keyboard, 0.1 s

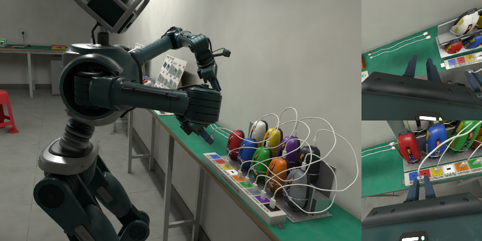R 129 392 1102, 65 72 24, 35 -1 -94, 15. L 167 243 1278, 46 86 25, -12 33 -94, 26. Base. Camera 1307, 2 28 96, 100 -7 0

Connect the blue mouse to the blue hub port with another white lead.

R> d6 f8 w11 x15 L> a5 r6 w17 i1 e2 j2
